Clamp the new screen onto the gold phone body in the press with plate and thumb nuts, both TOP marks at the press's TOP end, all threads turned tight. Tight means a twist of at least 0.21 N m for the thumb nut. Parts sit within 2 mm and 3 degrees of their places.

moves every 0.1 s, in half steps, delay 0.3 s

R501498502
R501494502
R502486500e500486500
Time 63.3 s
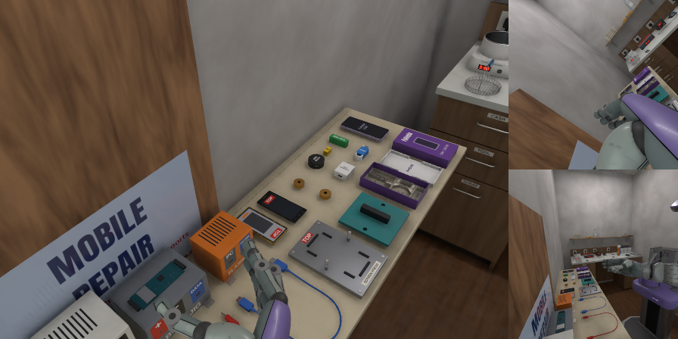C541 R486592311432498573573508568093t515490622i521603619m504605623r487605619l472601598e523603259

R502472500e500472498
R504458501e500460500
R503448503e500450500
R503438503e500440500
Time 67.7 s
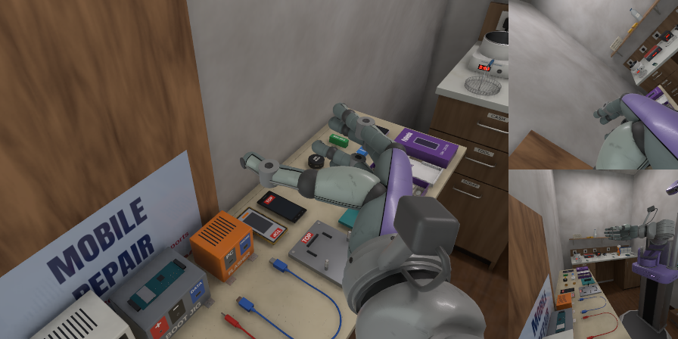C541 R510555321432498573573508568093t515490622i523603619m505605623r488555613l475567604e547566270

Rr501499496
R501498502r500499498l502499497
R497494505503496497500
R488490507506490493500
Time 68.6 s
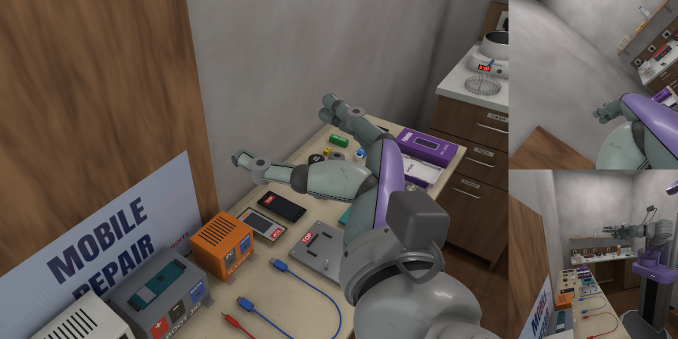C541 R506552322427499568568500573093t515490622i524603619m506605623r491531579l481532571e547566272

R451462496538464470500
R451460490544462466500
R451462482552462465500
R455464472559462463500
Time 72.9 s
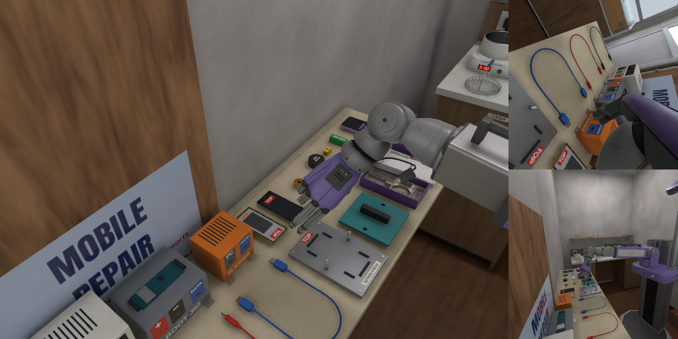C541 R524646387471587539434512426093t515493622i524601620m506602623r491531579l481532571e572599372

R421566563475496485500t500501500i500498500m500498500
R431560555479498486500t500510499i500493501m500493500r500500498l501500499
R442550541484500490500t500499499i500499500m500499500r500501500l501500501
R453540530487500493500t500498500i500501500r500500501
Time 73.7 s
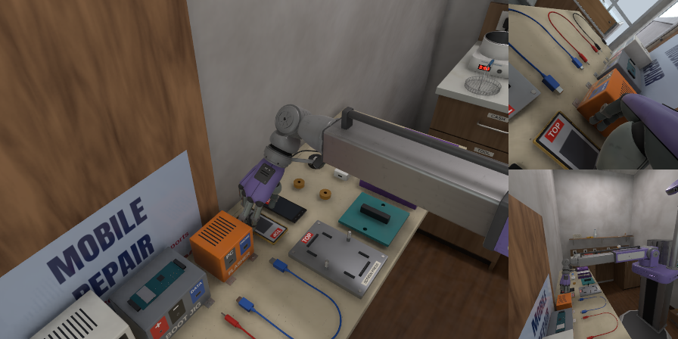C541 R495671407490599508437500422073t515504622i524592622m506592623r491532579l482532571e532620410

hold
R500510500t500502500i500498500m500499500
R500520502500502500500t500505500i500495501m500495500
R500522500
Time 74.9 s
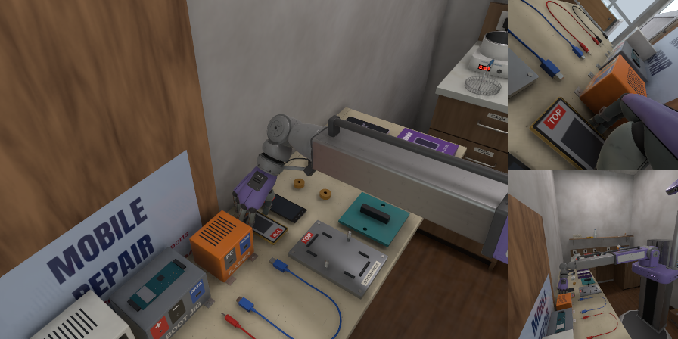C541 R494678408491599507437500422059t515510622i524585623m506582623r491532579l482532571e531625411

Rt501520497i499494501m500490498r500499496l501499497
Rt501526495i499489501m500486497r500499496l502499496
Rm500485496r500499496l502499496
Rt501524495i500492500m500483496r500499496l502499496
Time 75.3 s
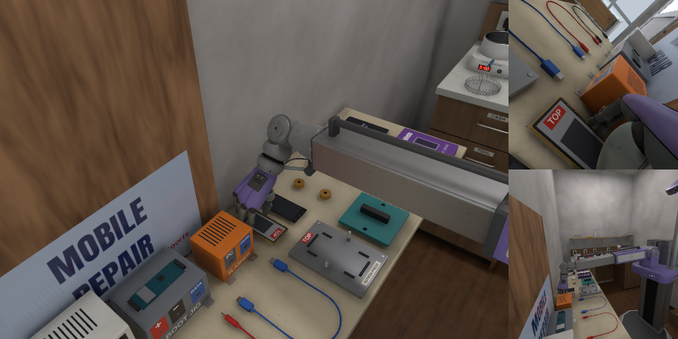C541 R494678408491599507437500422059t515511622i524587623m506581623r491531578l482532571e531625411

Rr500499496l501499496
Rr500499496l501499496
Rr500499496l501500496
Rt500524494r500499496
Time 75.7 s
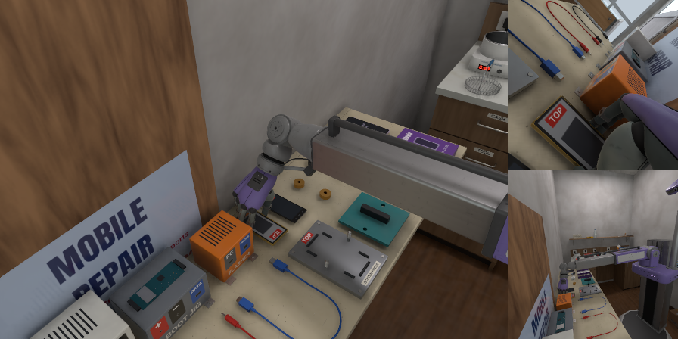C541 R494678408491599507437500422053t516514622i523582624m506581623r492530573l483530564e531625411

Rr500499496l501500498
R502496499r500499496l500500498
R502486499
R507472496500504500500r500500496l500501499
R524454485500518500500
R546442472500534500500
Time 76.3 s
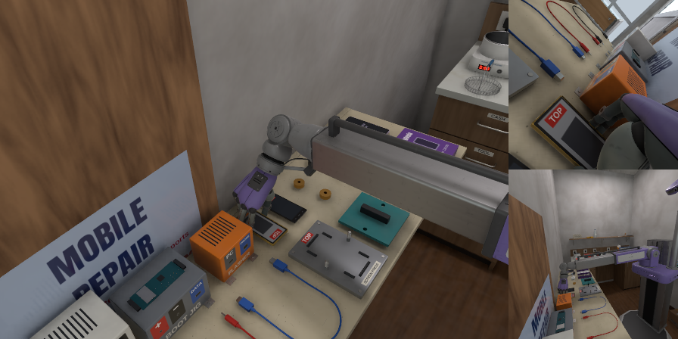C541 R494678408491599507437500422053t516514622i523582624m506581623r492528568l484530559e531625411

R563442462500556500500
R570456458500574500500r500500497l500501500
R563474460500588500500
R554488466500594500500
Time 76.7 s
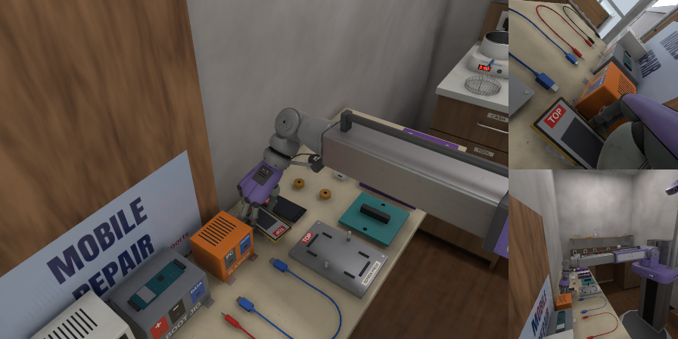C541 R500668405492599509425500434053t516514622i523582624m506581623r492528566l483531557e542616401

R547496470500596500500
R542498471502596500500
R542498473502596499500
R542498473502596499500
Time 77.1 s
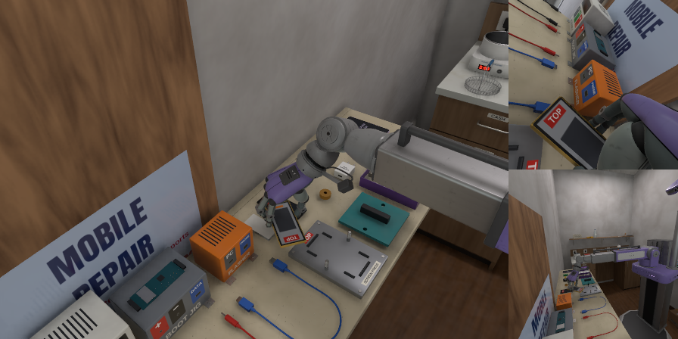C541 R512664397499599511401500490053t516514622i523582624m506581623r492528564l483531557e559613378

R541498475500594500500
R539498475500594500500
R541500477500594498500
R543500478501598496500
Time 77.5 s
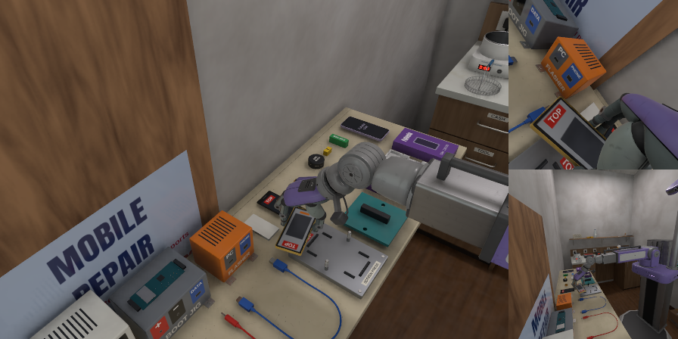C541 R521664392507599510416500554053t516514622i523582624m506581623r492528564l483531557e563612358

R543498478501598496500
R543498478501598496500
R543498476500598498500
R543500476499596498500
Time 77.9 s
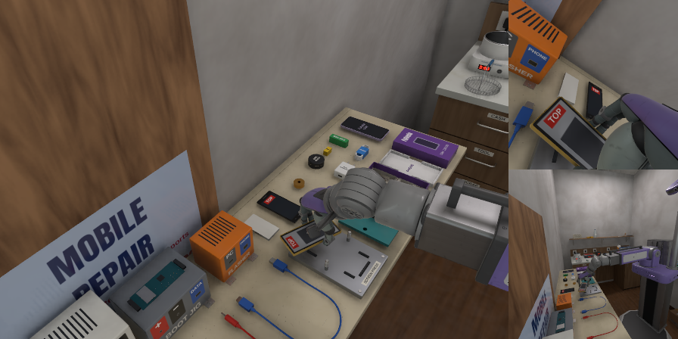C541 R530664387511599503467501594053t516514622i523582624m506581623r492528564l483531557e557612346

R540506479499588498500
R533514482499576496500
R524528487499552496500
R512538493497528497500
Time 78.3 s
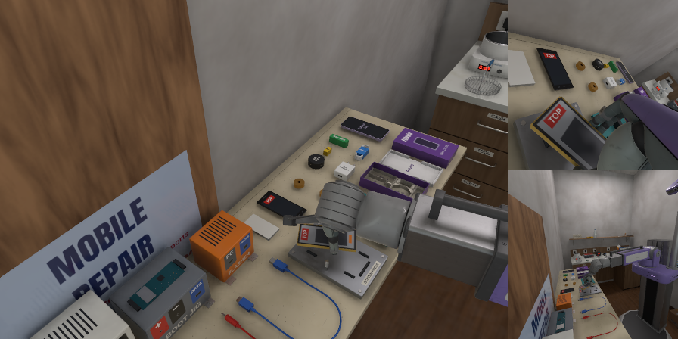C541 R538664382510599496533501595053t516514622i523582624m506581623r492528564l483531557e549613345

R505536497
R502526499
R502512500
hold
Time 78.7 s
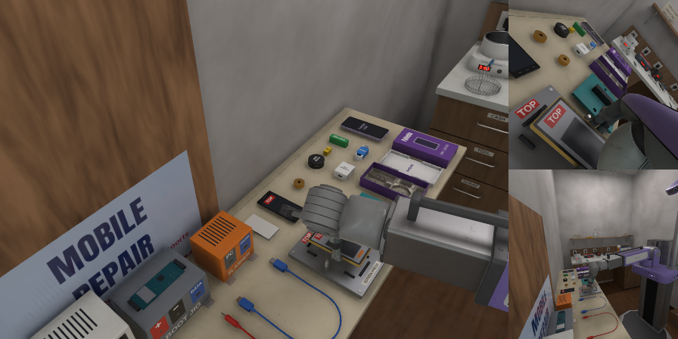C541 R542670379509599492561501579053t516514622i523582624m506581623r492528564l483531557e546618347

hold
hold
R500504500502500500500
R500508500503502503500
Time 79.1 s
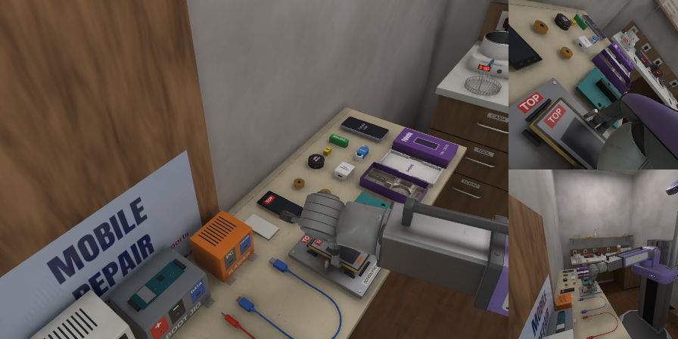C541 R542673379509599492561501579053t516514622i523582624m506581623r492528564l483531557e546620347

R500510502505502503500
R501508502505500503500
hold
hold
hold
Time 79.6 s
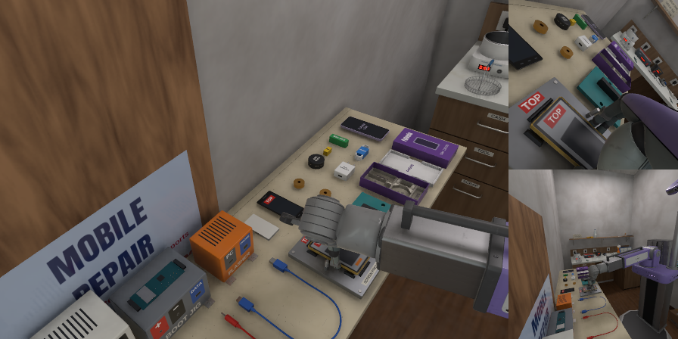C541 R542675380508600494561500579053t516514622i523582624m506581623r492528564l483531557e546622347

R502502500t500512498i500497500m500491498r500500499
Rt501500500i500499500m500499500r500500501
Rt500499500i500501500m500501500r499500500
Rr500500499
Rt500499500i500501500m500501500r500500499
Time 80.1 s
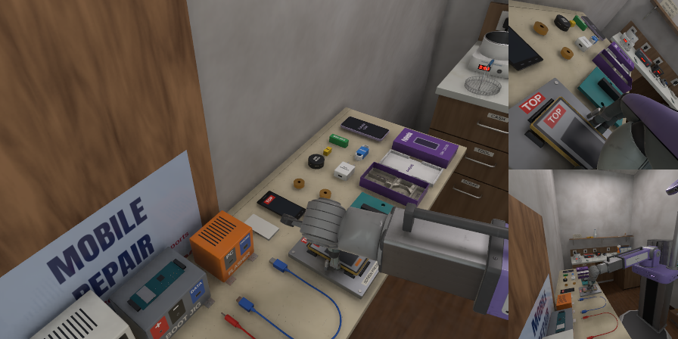C541 R542675380507600495561500579053t516514622i524583623m506582623r492528564l483531557e546622346

R500500498t500498500
R500484498t500496500i500502500m500501500
R500466500
R502456500t500496500i500502500m500502500r500500503l500500502
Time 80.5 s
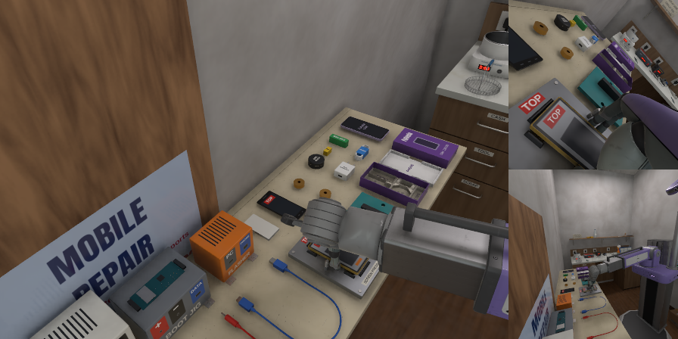C541 R542675380507600495561500579056t516513622i524585623m506584623r492528564l483531557e547622347

R502458500t500498500i500502500r499501506l500500508
R502472500l500500506
Rr499502509l500500508
Ri500499500l500500504
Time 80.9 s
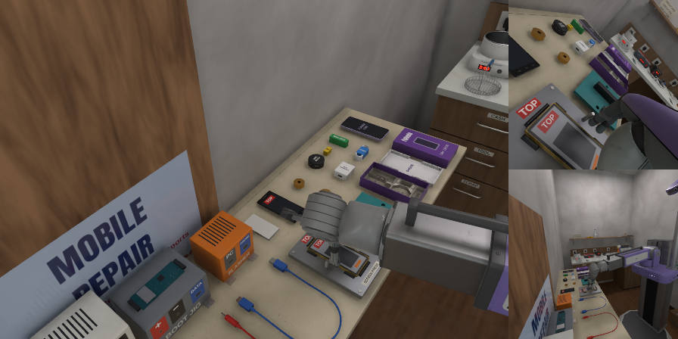C541 R542669380507600495561500579063t516509622i524587623m506585623r492528566l483531558e546616346

Rt499500500r500502506
Rl500501502
R497498505t500496500i500504499m500504499l500501505
R490496516
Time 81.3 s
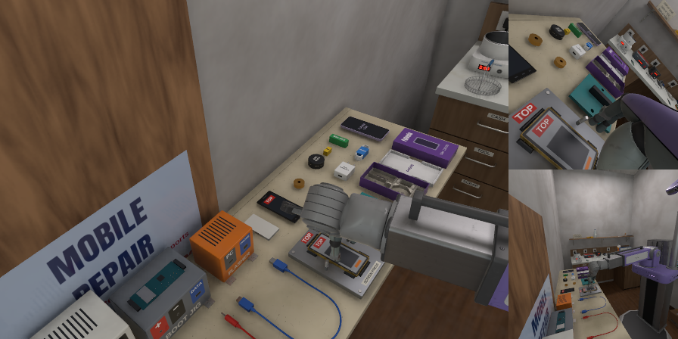C541 R542667380507600495561500579064t516508622i524587623m507586623r491530575l482531566e546615346

R474490539t500497500m500504500
R455486565501500502500i500501500
R439488586503502505500
R433492597504502507500
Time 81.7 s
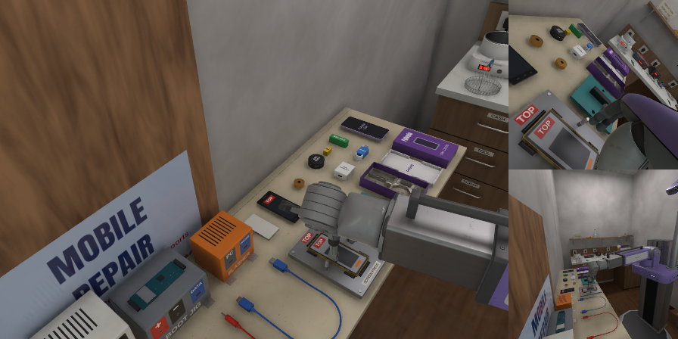C541 R540666382507600495561500579070t515505622i524590622m507590623r491531578l482532570e544614349

R433496597506502508500
R436502593508500508500
R443512579507500506500
R456522561505500505500
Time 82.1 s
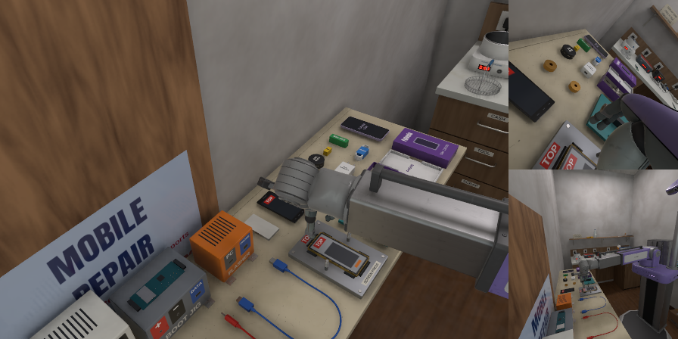C541 R529664397505600496562500579071t515505622i524591622m507591623r491531578l482532570e534613361

R468532546
R477536533
R486534523502500500500
R492524515
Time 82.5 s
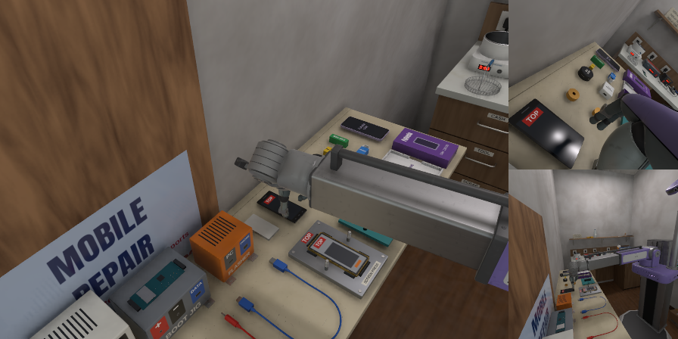C541 R516668414501600500562500578071t515505622i524591622m507591623r491531578l482532570e522617377

R498512508
R499504504
hold
hold
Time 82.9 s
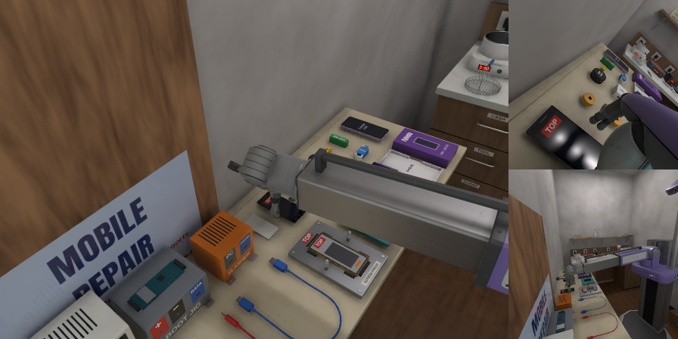C541 R513674419501600500562499578071t515505622i524591622m507591623r491531578l482532570e519622380

hold
R504506499t500503500i500493500m500497499
R504516499t500504500i500492500m500496499
R504518501t500504500i500492500m500495500
R502514500t500503500i500493500m500495500
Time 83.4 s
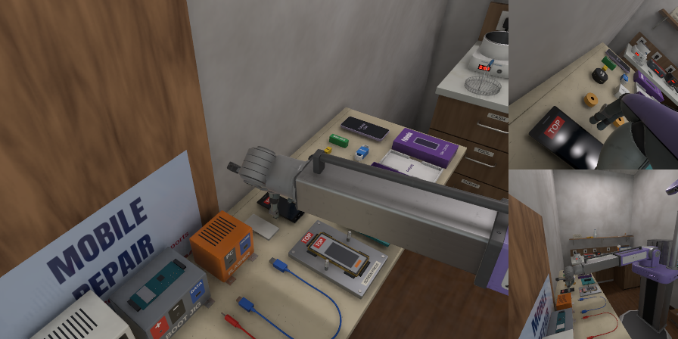C541 R513675419500600501562499578071t515505622i524590622m507591623r491531578l482532570e519623380

Rt500503500i500493500m500495500
Ri500493500m500495500
Rt500503500i500495500m500495500
Rt500499500i500501500m500495500
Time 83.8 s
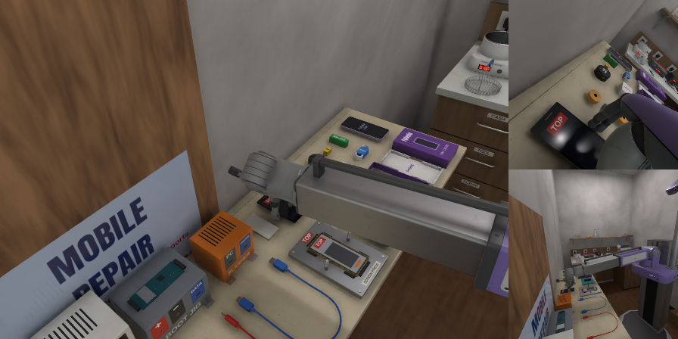C541 R513678419500600501562499578059t515509622i524580623m507585623r491531578l482532570e519625381

Rt500499500m500495500
Rm500496500
Rm500496500
Rt500503500i500499500m500499500
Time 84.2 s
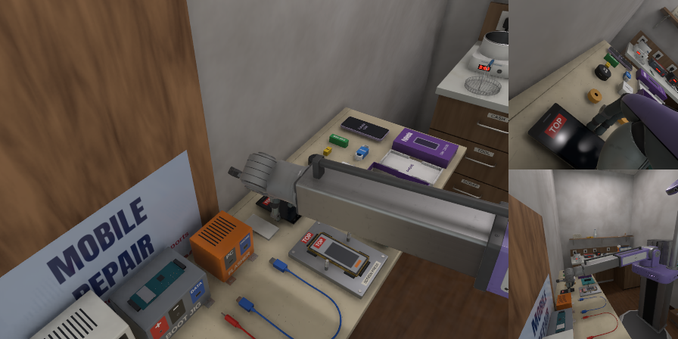C541 R513678419500600500562499578054t515509622i524578623m506579623r491531578l482532570e519625381

Rt500512499i499495500m500496499r500499497l501500498
R502494499t501519497i499491499m500493498r500499496l501499496
R504484499t501520497i499490500m499490498l502499496
R511464488t501519497i499487499m499487497r500499496l502499496
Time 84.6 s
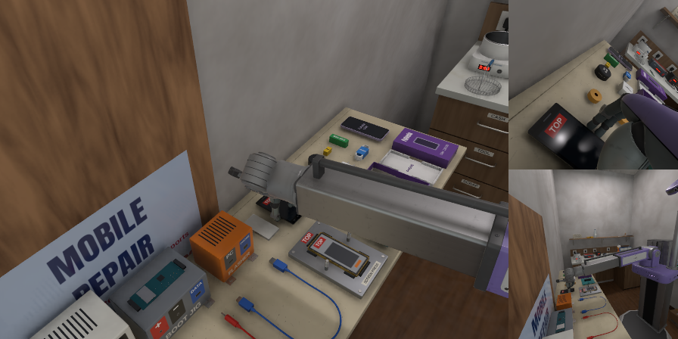C541 R513678419500600501562499578053t515509622i524578623m506577623r491531578l482532570e519625381

R526446471m499486497r500499496l502500496
R545440445t501520496r500499496l501499496
R561446420m500488497r500499496l501499496
R574462403r500499496l500500497
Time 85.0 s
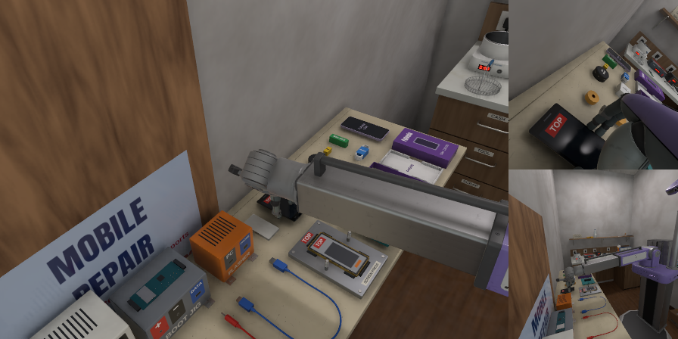C541 R514674418500600501562499578050t515512622i523577623m506577623r492530574l484531565e521620378

R582480395t501513497i500491499m500492499r500499496
R584494395i500493499m500493499r500499496l500500498
R566502416t499492503i501504501m501504503r499502508l498502511
R535504457t498492504i501504501m501504503
